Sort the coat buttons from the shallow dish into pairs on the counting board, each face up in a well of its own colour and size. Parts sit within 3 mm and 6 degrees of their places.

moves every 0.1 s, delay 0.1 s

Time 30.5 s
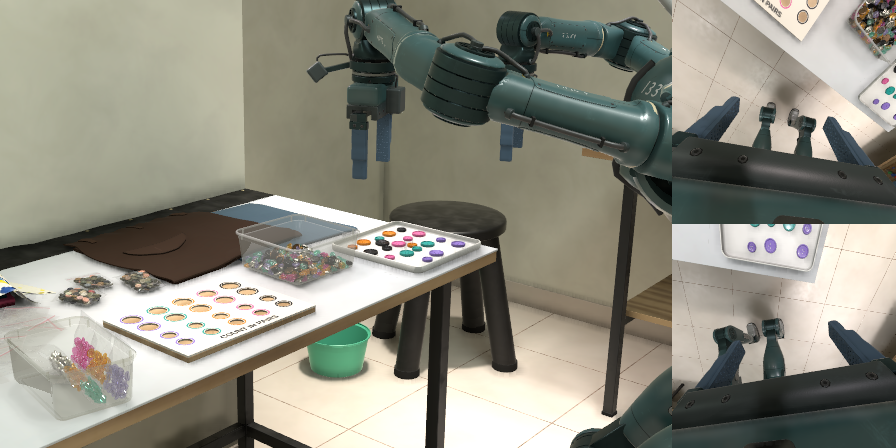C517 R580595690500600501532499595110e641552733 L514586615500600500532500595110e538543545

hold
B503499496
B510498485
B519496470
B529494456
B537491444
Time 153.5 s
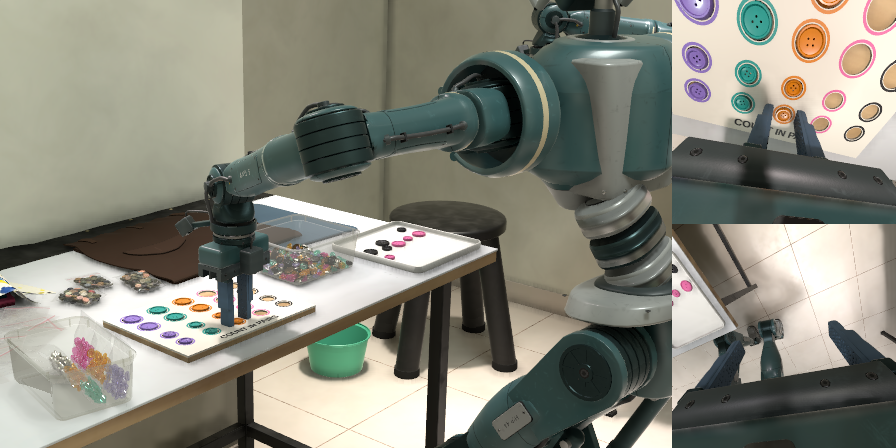C517 R605595749500600500578500562110e680555748 L463646610500600500559500581027e500562551

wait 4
L501501500
hold
hold
L502496500
L504493502
L506494507
L508498510
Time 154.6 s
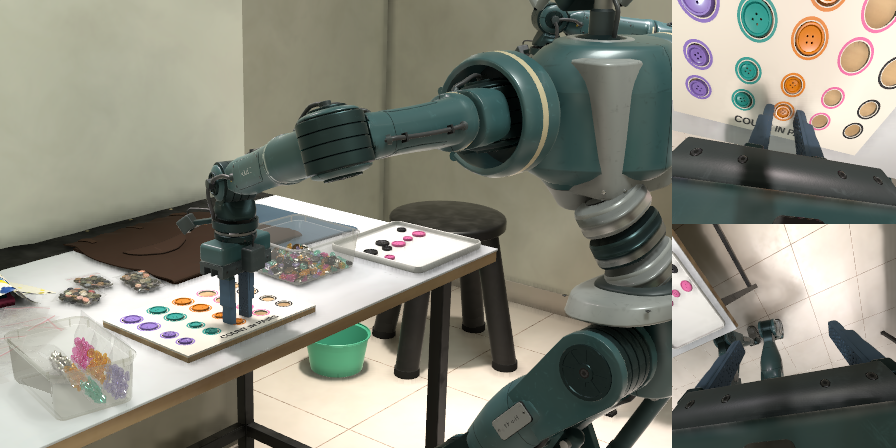C517 R605595749500600500578500562110e680555748 L464644610500600500559500580027e500562551

L506503508
L503506504
hold
hold
L500493500
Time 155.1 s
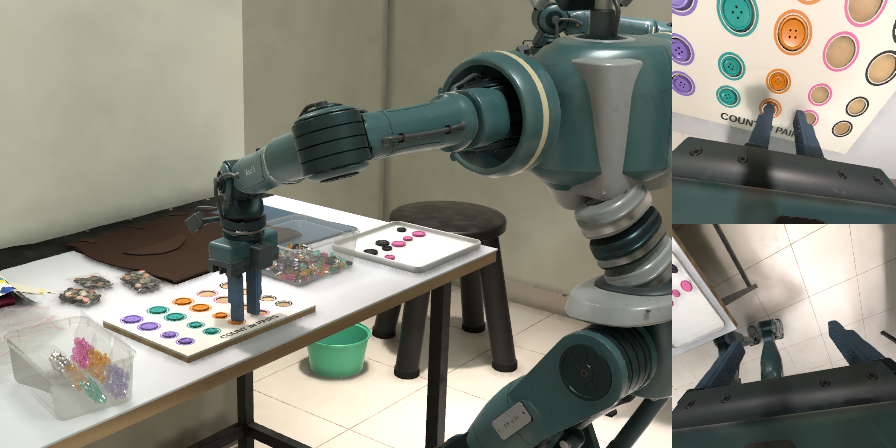C517 R605595749500600500578500562110e680555748 L466645613500600500559500580027e499562552

L502485502
L512480509500498500500
L524481516500495500508
L536488524500493500500
L543495529500492500500
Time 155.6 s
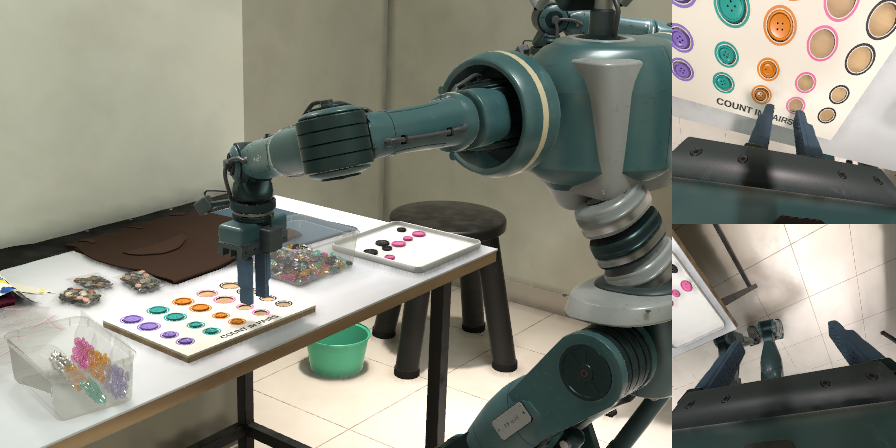C517 R605595749500600500578500562110e680555748 L473637618500600500556500583031e500562551

L546500531500491500500
L545500532500491500500
L543500534500491499500
L541501537500491499500
L538501539500491500500e473511546
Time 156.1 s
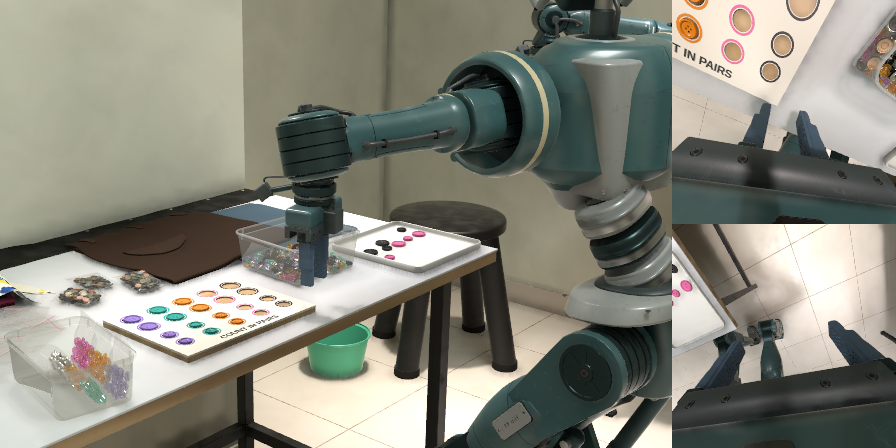C517 R605595749500600500578500562110e680555748 L496637635500600500542501591035e490567565

L537500542500491500500
L535499543500491500500
L535500543500491499500
L533500544500491499500
L532500545500491500500
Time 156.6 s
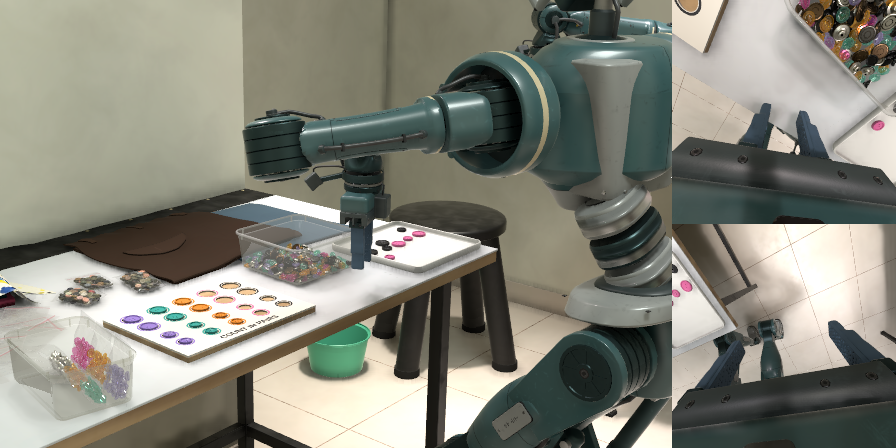C517 R605595749500600500578500562110e679555748 L516637658500600499527501596035e479574597

L530501547501491500500e501509564
L527501549501491500500
L520500551500491500500
L514500553500492499500
L508502555501492499500
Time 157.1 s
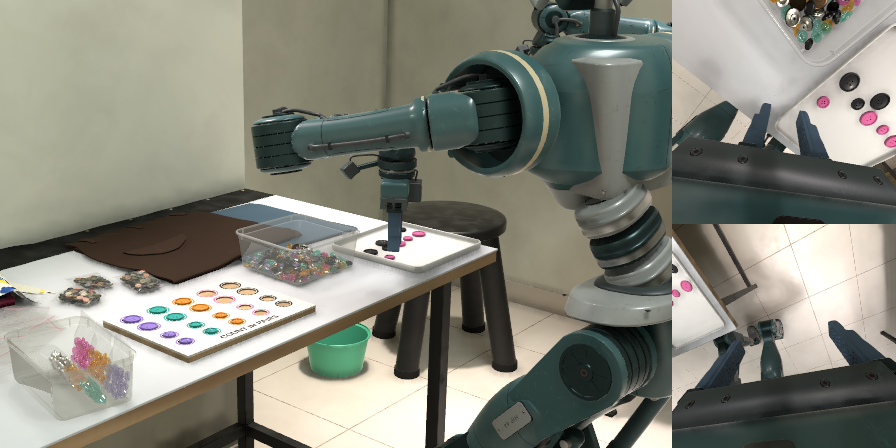C517 R605595749500600500578500562110e680555748 L530637687500600499509501600035e483578629

L505505554501492500500
L504508551501491500500
L503508545501491500500e519502533
L502507534501493500500
L501505523501496500500
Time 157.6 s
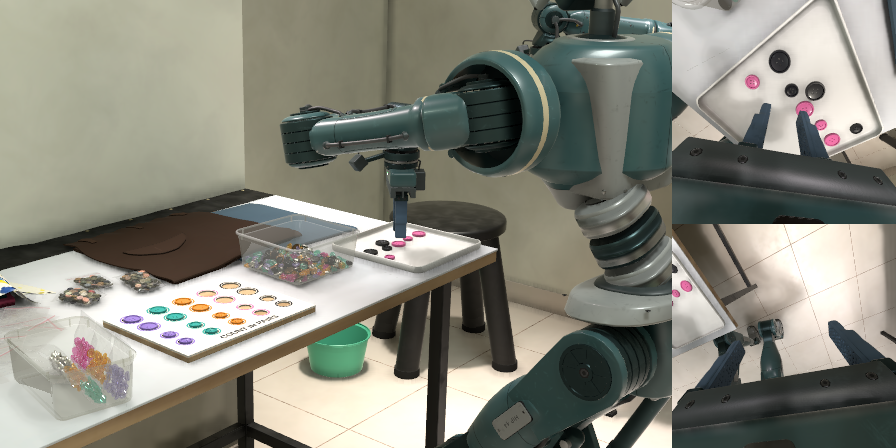C517 R605595749500600500578500562110e680555748 L532640710500600499495501600035e493580648

L500503511501498500500
L499500504
hold
hold
hold
hold
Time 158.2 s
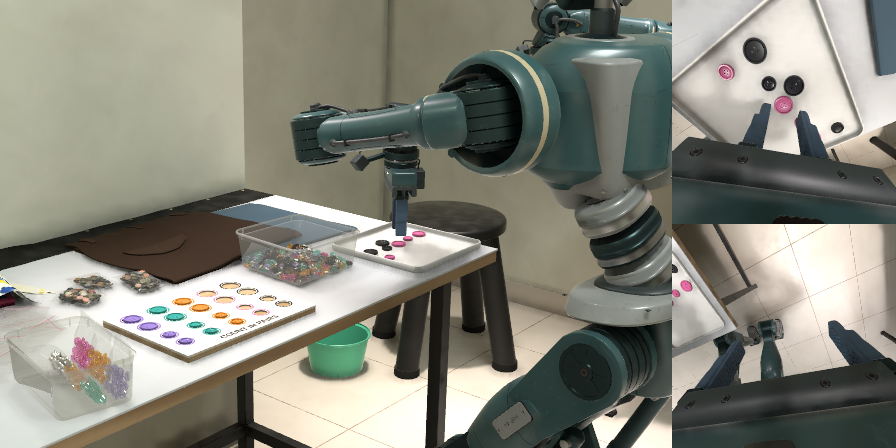C517 R605595749500600500578500562110e680555748 L532641714500600500492500600035e494581650

L500508500
L500516500
L500517500
L500511500
L500506500
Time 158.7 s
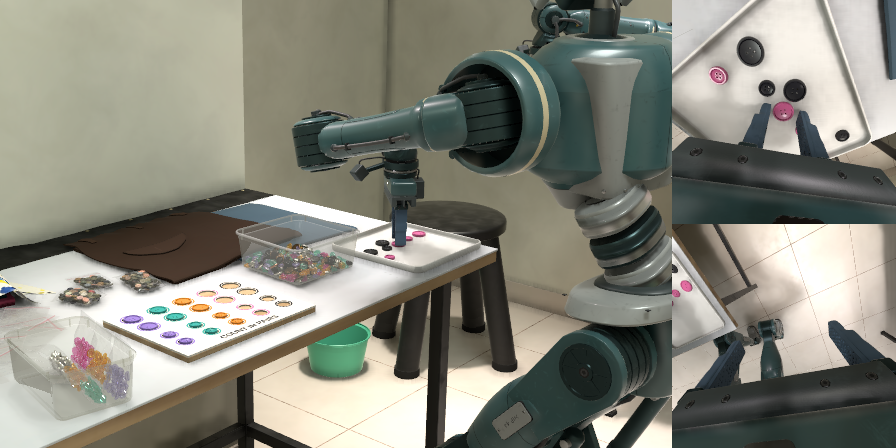C517 R605595749500600500578500562110e680555748 L532647714500600500492500600035e495584649

hold
hold
L500500500500500500496
hold
L500500500500500500496
L500500500500500500496
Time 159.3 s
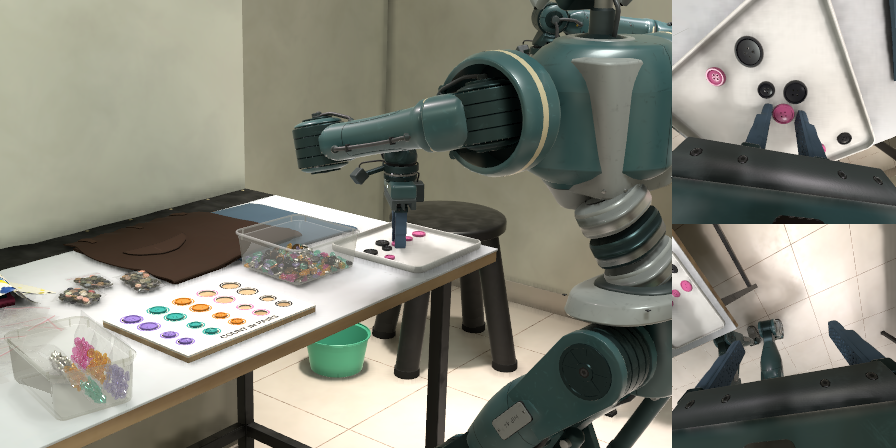C517 R605595749500600500578500562110e680555748 L532648714500600500492500600030e495584649

hold
L500499500500500500496
hold
L500500500500500500496
hold
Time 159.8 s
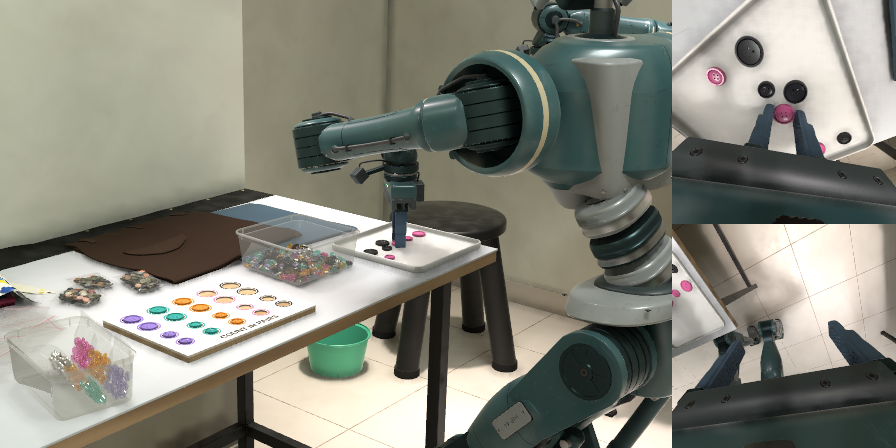C517 R605595749500600500578500562110e680555748 L532647714500600500492500600027e495584649

L500500500500500500505
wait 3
L500492499
L500484497
L499478486500502500500
L498477472500505500500
L496483458500507500500e479489470
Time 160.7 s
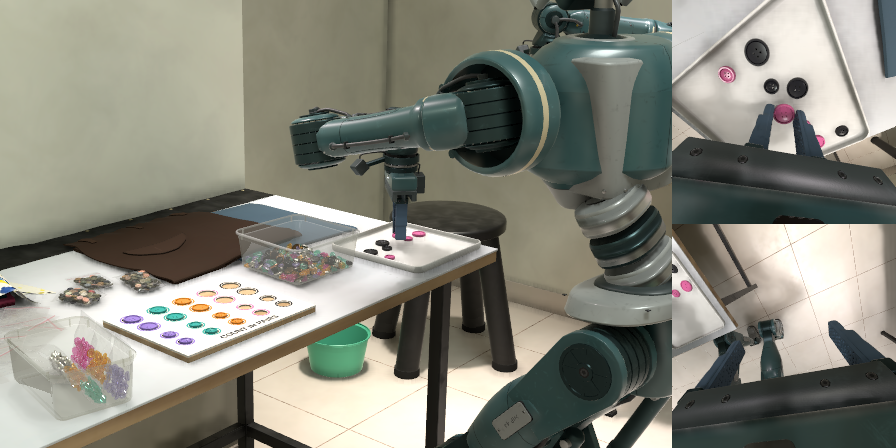C517 R605595749500600500578500562110e680555748 L532640710500600500494500600027e491580645

L496492448499508500500e478492462
L495498444499509500500e480496457
L493500444499509500500e483496455
L489501445499509500500
L484501446499509500500
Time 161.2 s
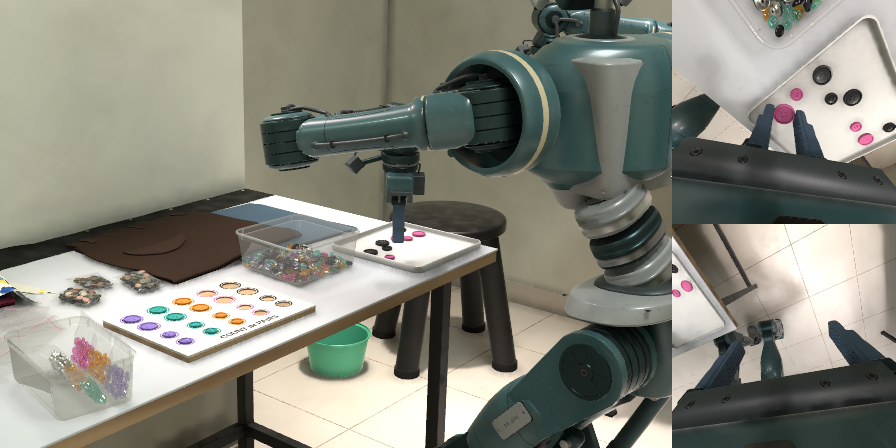C517 R605595749500600500578500562110e680555748 L529637683500600501510499600027e481577622

L477501449499509500500
L471501452499509500500
L468501455499509500500
L467500456500509500500
L466500456500509500500
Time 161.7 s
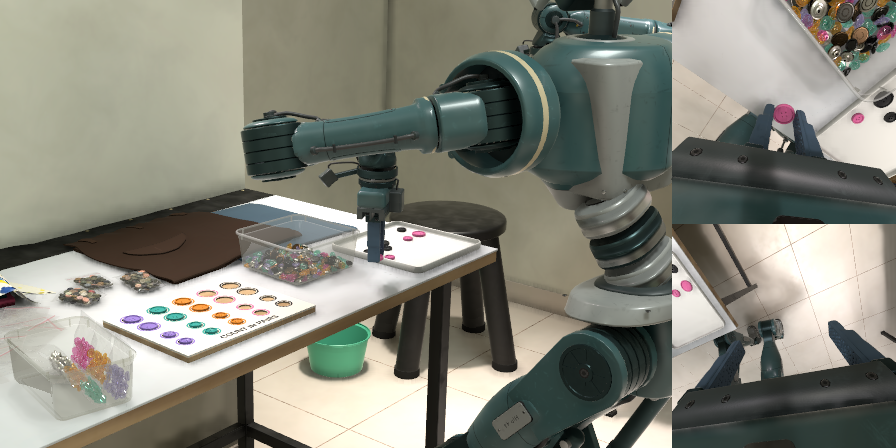C517 R605595749500600500578500562110e680555748 L515637657500600500526500597027e480573588

L465500456500509500500
L463500459500509500500
L460500462500509500500
L454500471499509501500
L449500481499509501500
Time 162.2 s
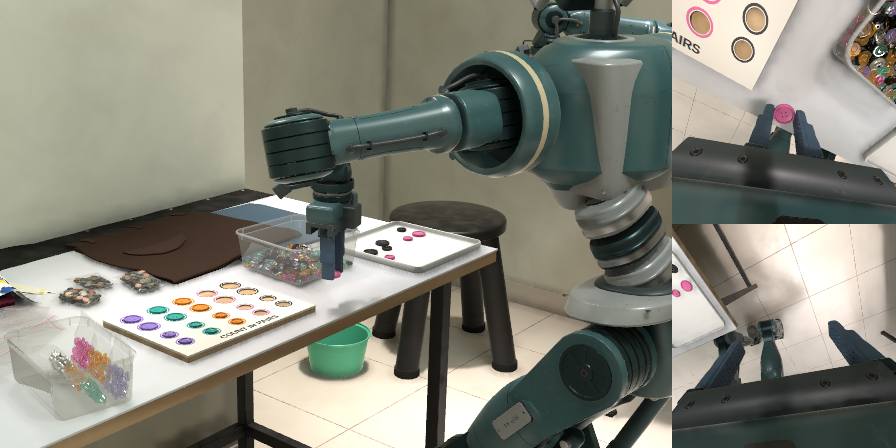C517 R605595749500600500578500562110e680555748 L495637635500600500541500591027e492566561

L446500494500509500500
L445500504500509500500
L446501511500509501500
L447502513500509501500
L450504514500509501500e485504526
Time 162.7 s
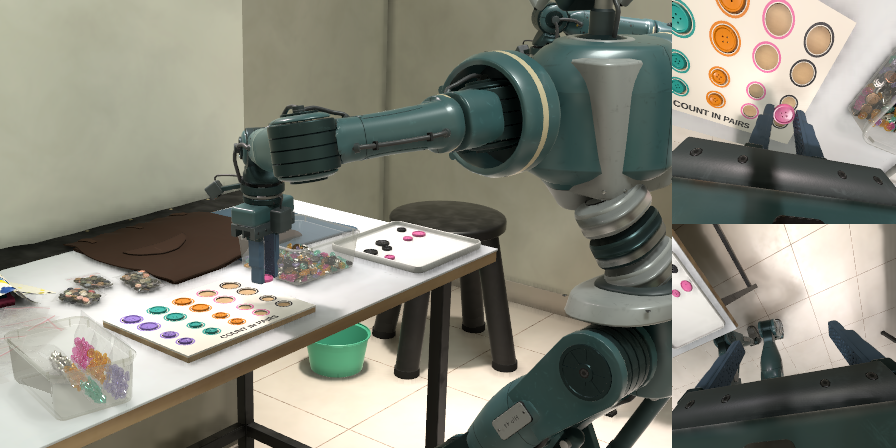C517 R605595749500600500578500562110e680555748 L467637635501600500555500583027e488567567

L456506513500509501500e487501525
L466506510500507501500e491503520
L478505506500505501500e494503514
L489503503500503501500
hold
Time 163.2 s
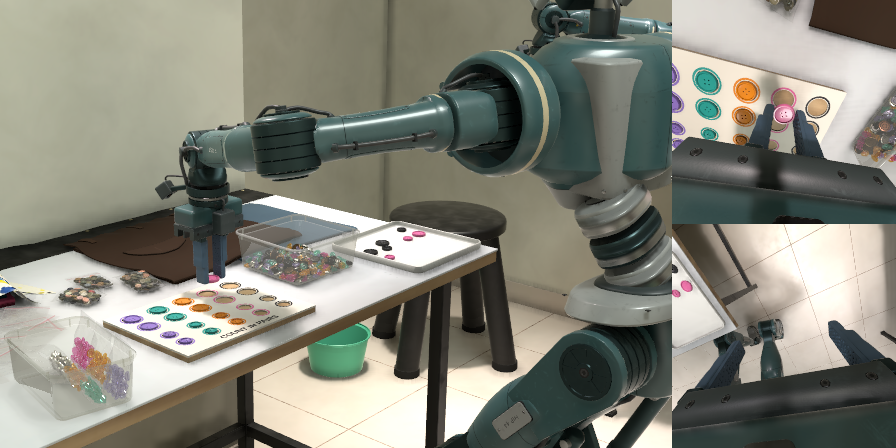C517 R605595749500600500578500562110e680555748 L449640640500600500565500576027e484568576

hold
hold
L501507501
L501514501
L500516501
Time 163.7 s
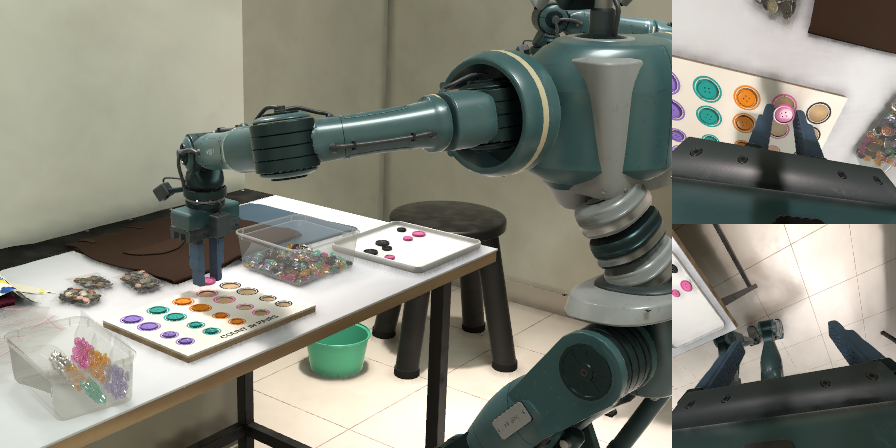C517 R605595749500600500578500562110e680555748 L448643640500600500566500575027e484569577

L500512500500500500510
L500506500500500500508
hold
hold
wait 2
L501492499
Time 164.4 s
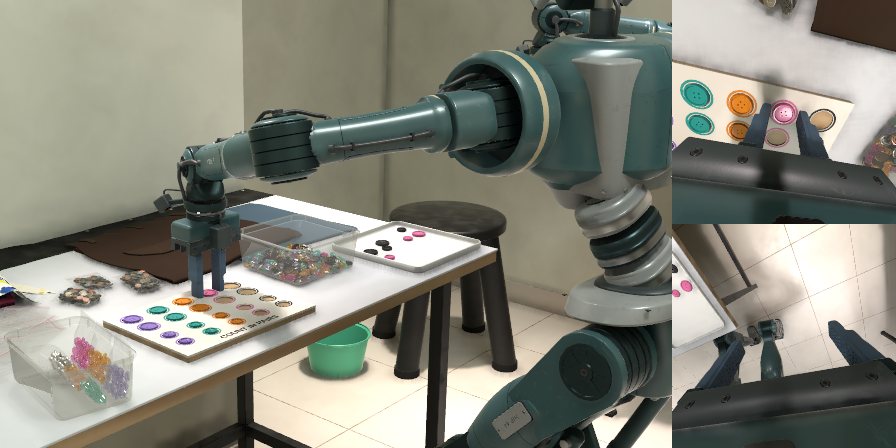C517 R605595749500600500578500562110e680555748 L448646640500600500566500575035e483570577

L503484499
L515479496
L529480492500500500489
L542486488
L551495486
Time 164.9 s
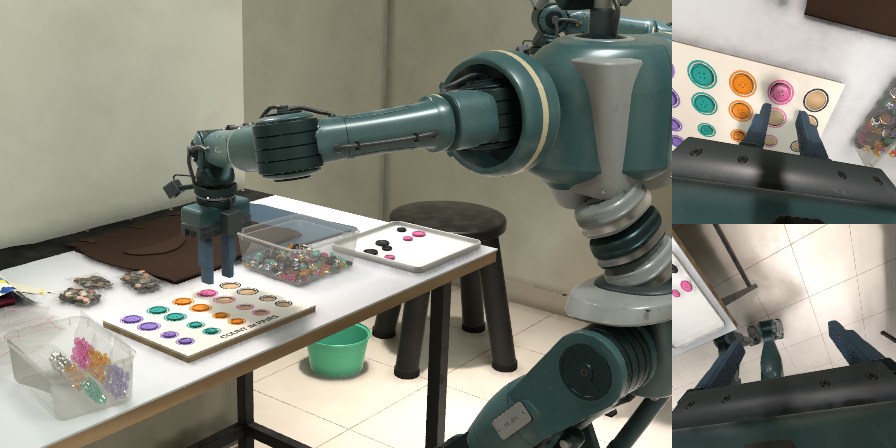C517 R605595749500600500578500562110e680555748 L457637638499600500566501575025e487567569

L555500486500500499500
L556501487
L556501494
L556500502
L552500515
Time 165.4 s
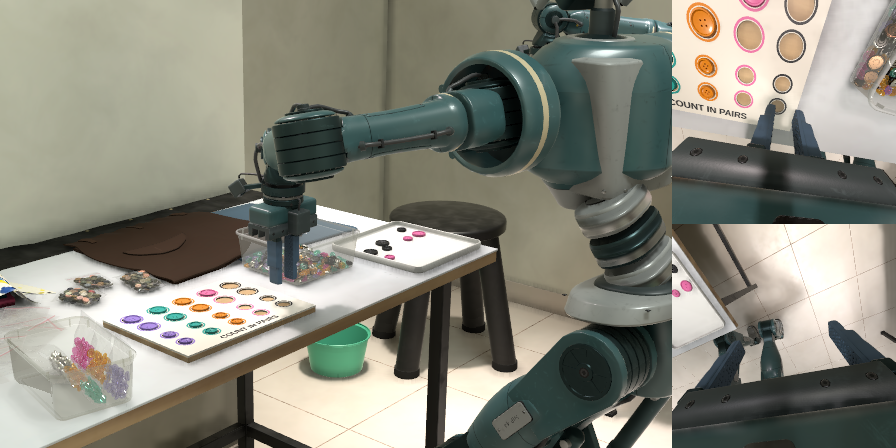C517 R605595749500600500578500562110e680555748 L489637633499600500566500575024e493565560

L548500527
L543500537e475512545
L538500542e475512557
L536500544e478511563
L535500544
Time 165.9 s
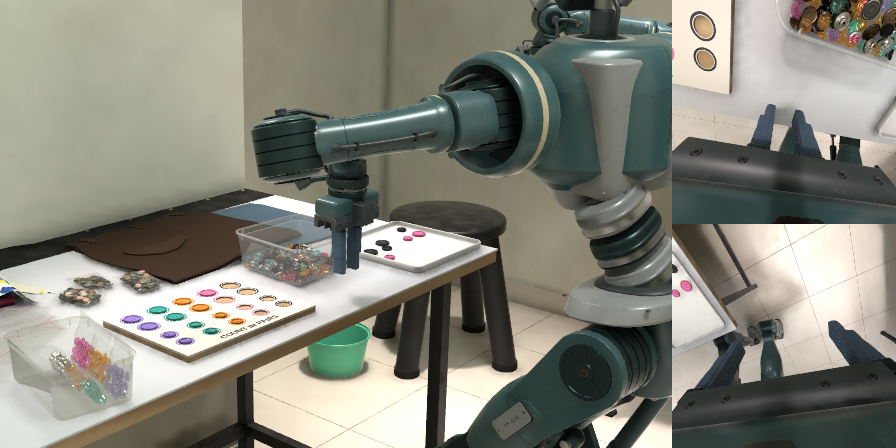C517 R605595749500600500578500562110e680555748 L511637652499600500566500575024e481571584

L534500545
L532501546
L528503549
L522505551
L512507549e510505550
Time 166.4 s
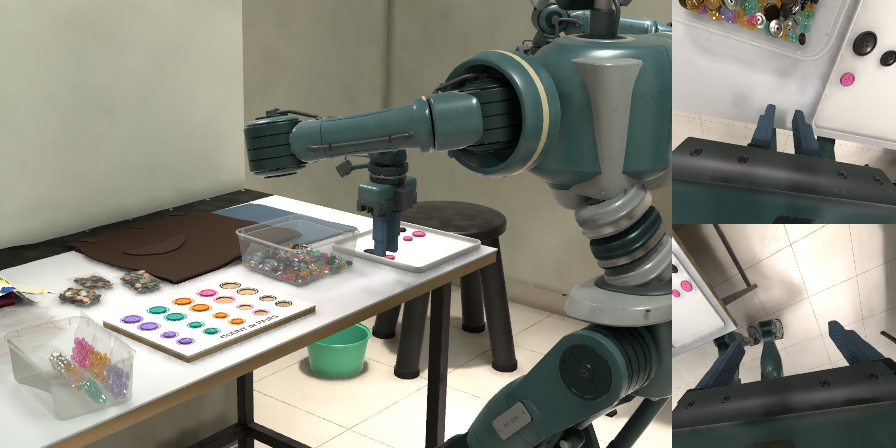C517 R605595749500600500578500562110e680555748 L526638675500600500566500576024e481578619

L503508545
L498506535500500500500
L497504523
L497502511
L498501504
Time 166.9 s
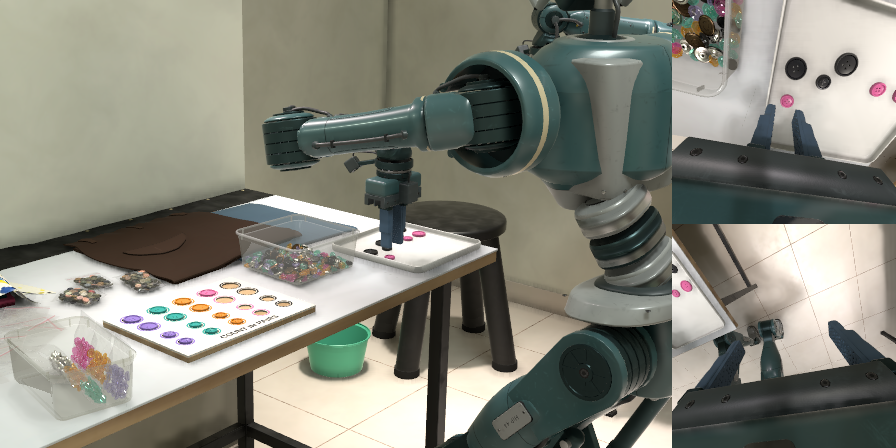C517 R605595749500600500578500562110e680555748 L527641693500600499565501576024e484579632

hold
hold
L500508499
L500515499
L500515499
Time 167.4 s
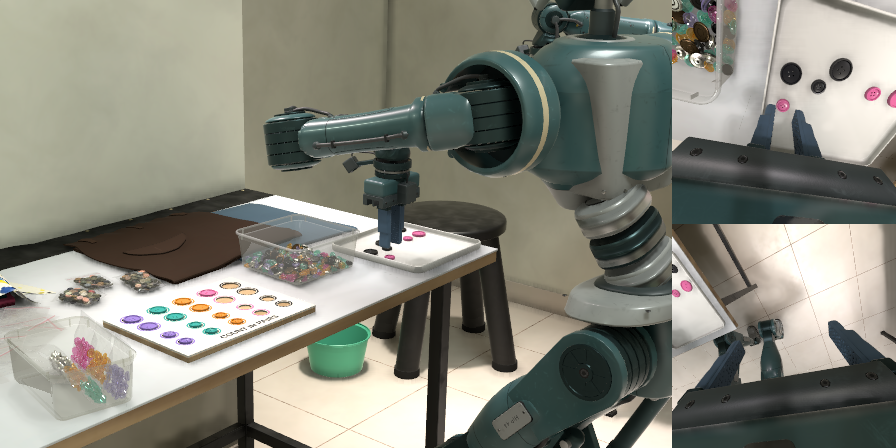C517 R605595749500600500578500562110e680555748 L527643693500600500565500576024e485580632

L500511500
hold
L500502500
hold
L500500500500500500496
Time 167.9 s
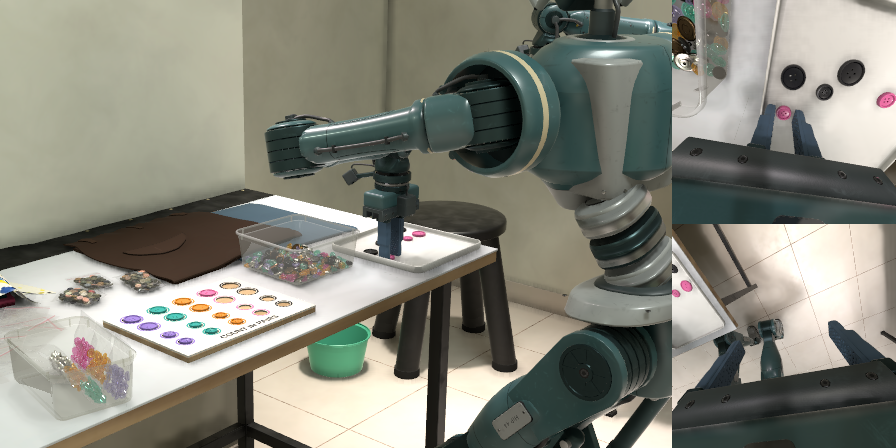C517 R605595749500600500578500562110e680555748 L527647693500600500566500576024e485582632

hold
L500500500500500500496
hold
L500500500500500500496
hold
L500500500500500500505
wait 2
L500492499
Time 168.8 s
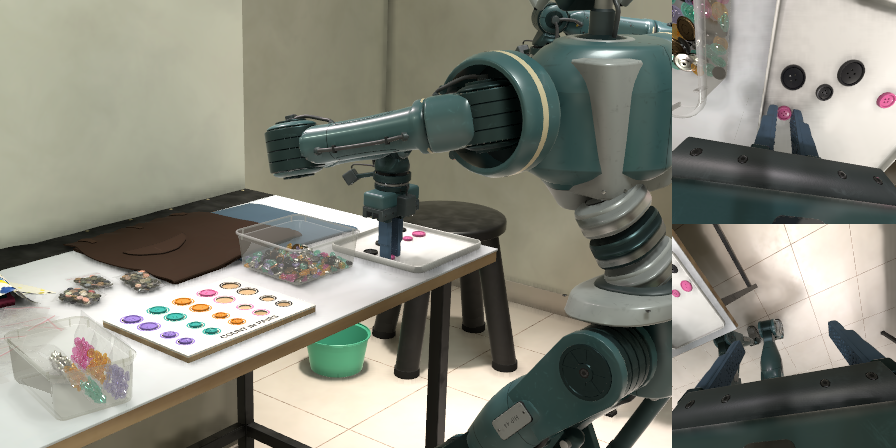C517 R605595749500600500578500562110e680555748 L527647693500600500565500576019e485582632

L501484497
L502478486
L503477473
L500484459e489488469
L495492451
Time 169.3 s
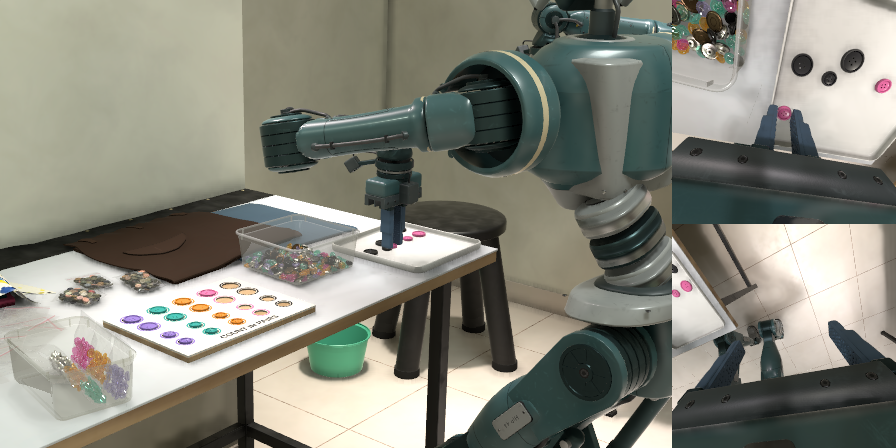C517 R605595749500600500578500562110e680555748 L528638686500600500566500576019e481577624

L486498450
L478500451
L471501454
L468501455
L467500457
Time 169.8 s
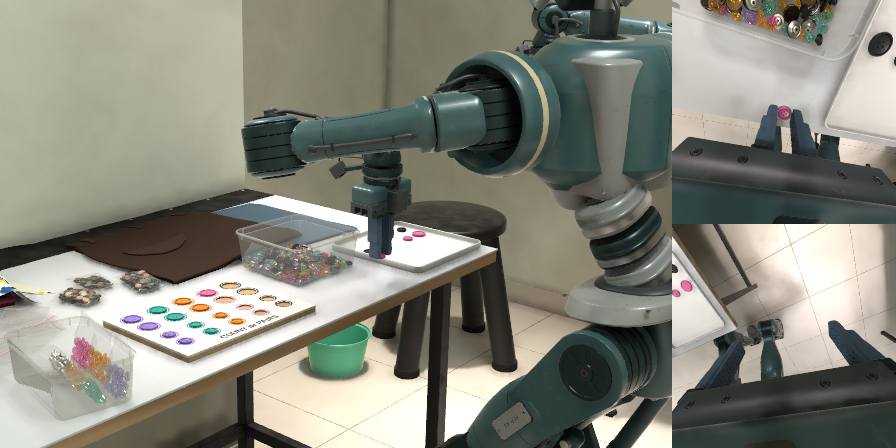C517 R605595749500600500578500562110e680555748 L517637660500600500565500576019e480573592

L466500457
L465500458
L463501460
L459500465500500500500
L455500470
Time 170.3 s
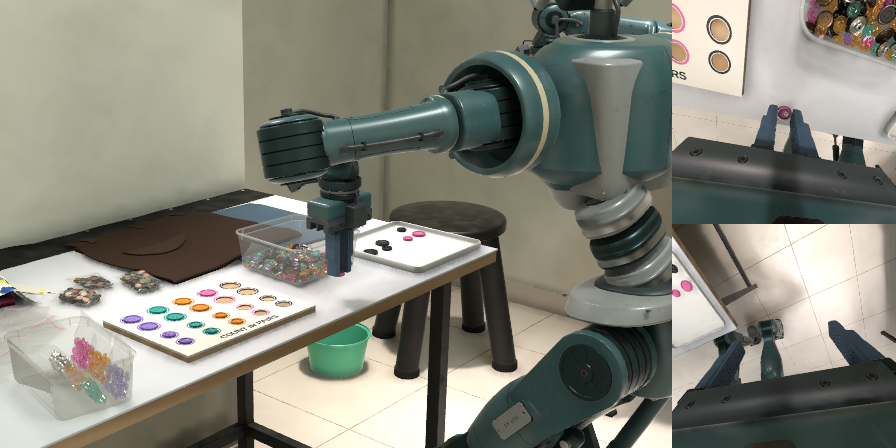C517 R605595749500600500578500562110e680555748 L498637638500600500566500576019e491566563

L451501477
L449502483
L451505488
L457507490
L467506493
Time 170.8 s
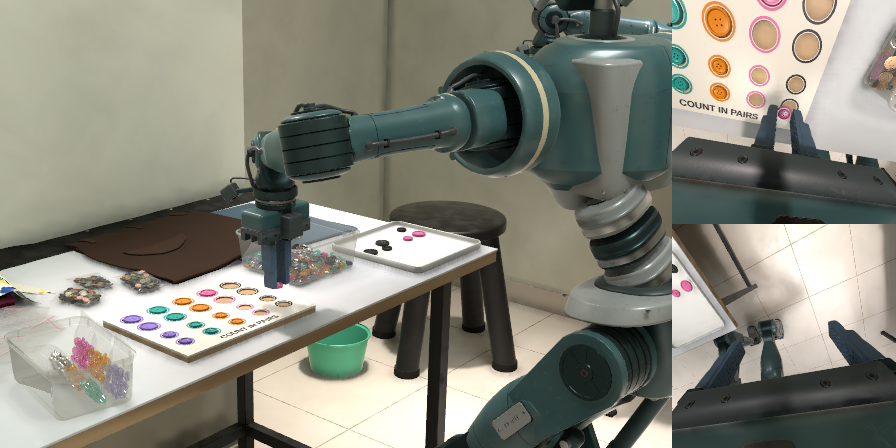C517 R605595749500600500578500562110e680555748 L473638627501600500566500575019e494564558

L478504496
L489502498
hold
hold
hold
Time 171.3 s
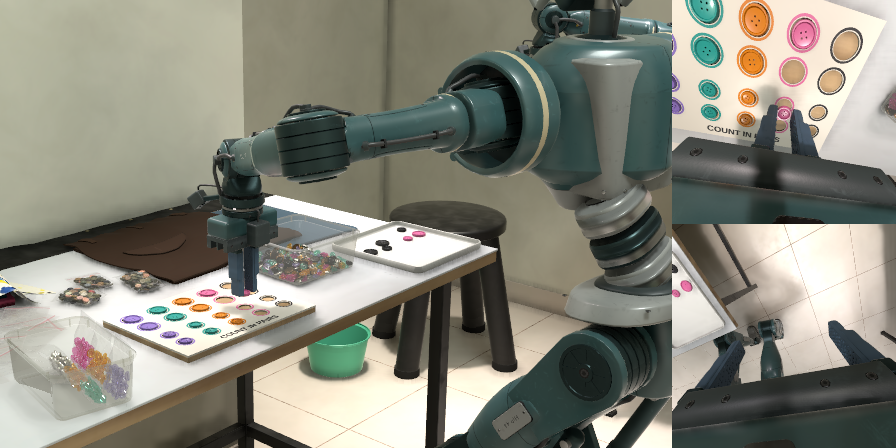C517 R605595749500600500578500562110e680555748 L465640625500600500566500575019e493565559

L500508500
L500515500
L500516501
L500511501500500500510
L500506500500500500509
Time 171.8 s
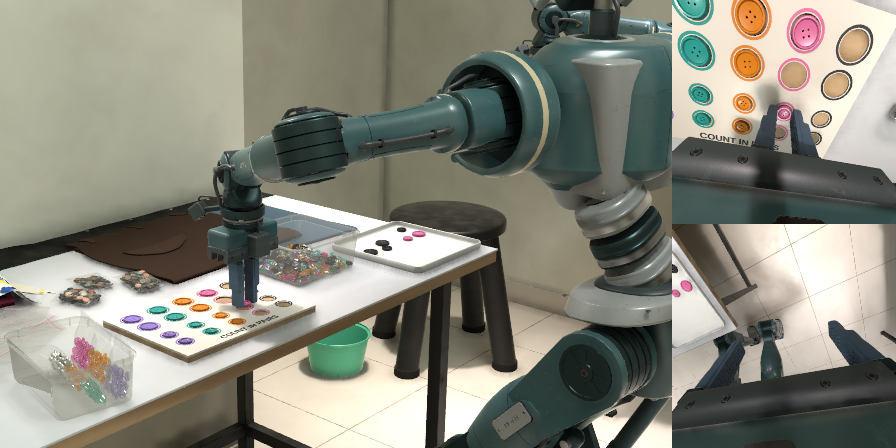C517 R605595749500600500578500562110e680555748 L465645626500600499566500575019e492566560

hold
hold
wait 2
L500493500
L502485500
L513479503
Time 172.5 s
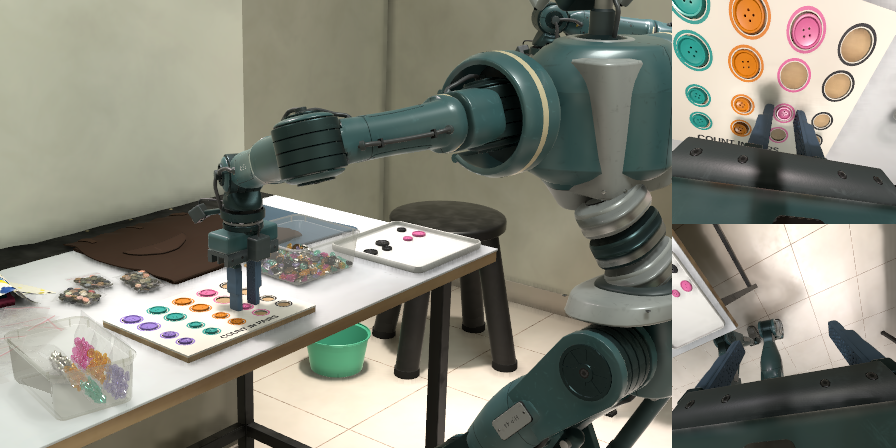C517 R605595749500600500578500562110e680555748 L465644625500600499566500575028e493565560

L526479505500500500497
L539486508
L548495511
L551500515
L550500519
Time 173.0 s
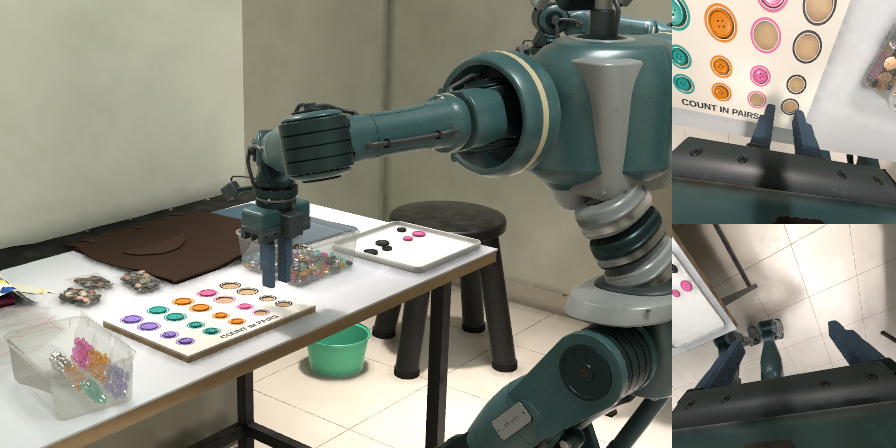C517 R605595749500600500578500562110e680555748 L483637630499600500566501575025e494565558

L546500525
L542501530e478507534
L538501536e476509545
L534499540e477511554
L534500541e480513557
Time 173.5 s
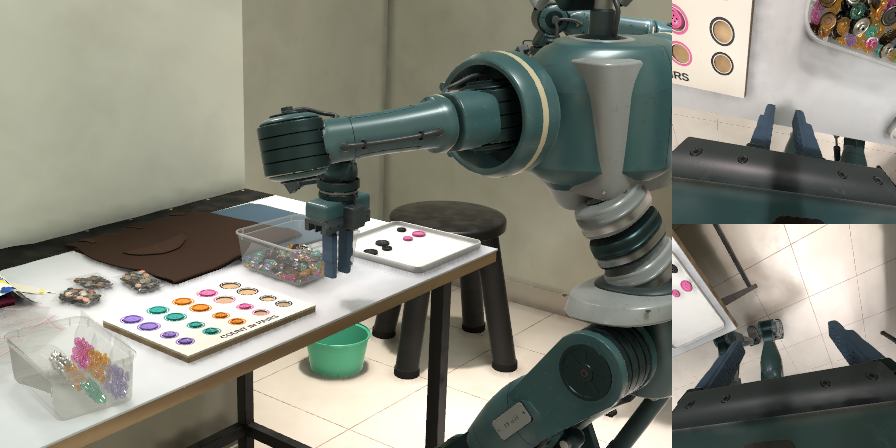C517 R605595749500600500578500562110e680555748 L507637648499600500566501575025e483570578

L533500542
L532501542
L531501542
L529500544
L526499546
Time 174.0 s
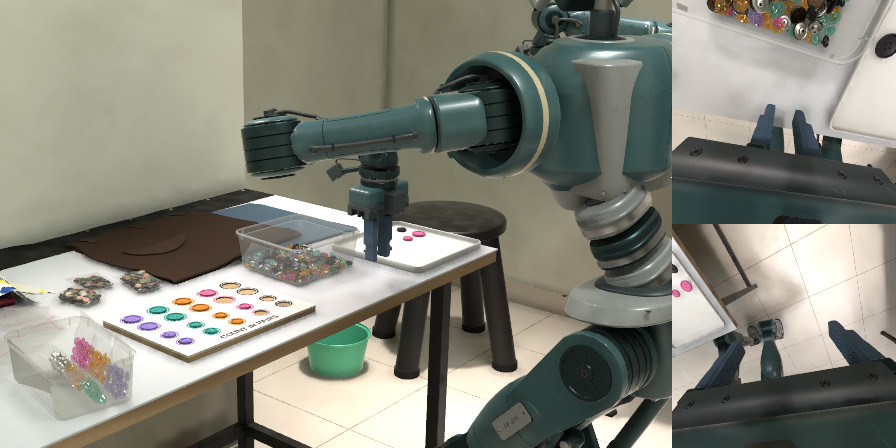C517 R605595749500600500578500562110e679555748 L524637670500600500566500576025e479576611

L521500549e510504556
L516500550e514501553
L512500551
L510501552
L509503552
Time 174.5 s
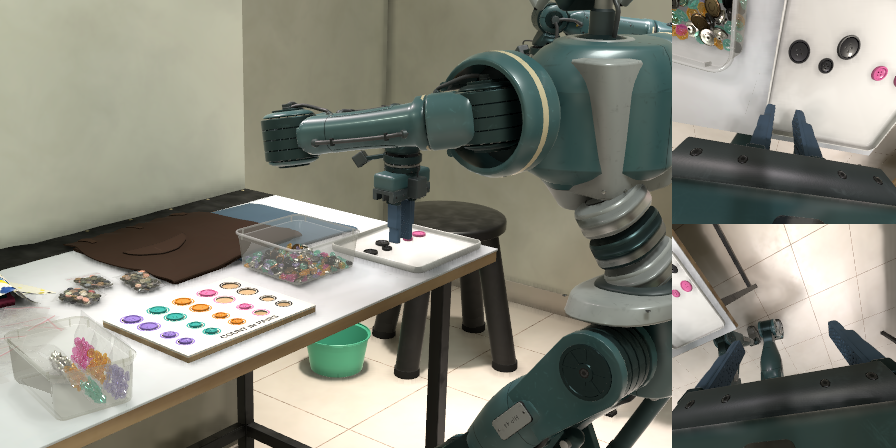C517 R605595749500600500578500562110e680555748 L532637694500600499566500576025e487578638

L509506551
L508508548
L507508543
L505507532
L503505521
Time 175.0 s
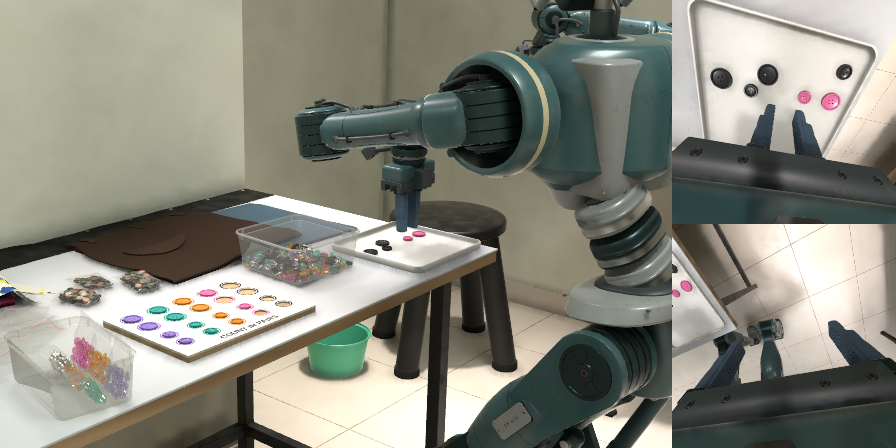C517 R605595749500600500578500562110e680555748 L537640719500600499566500576025e499580656

L501502511
hold
hold
hold
hold
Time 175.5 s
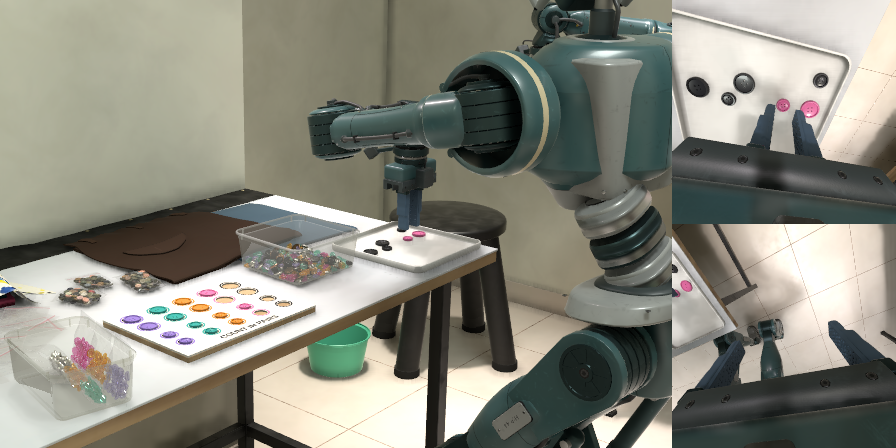C517 R605595749500600500578500562110e680555748 L537641723500600500566500575025e501580658

hold
L499500500
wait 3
L500508500
L500515500e502504501
L501516500
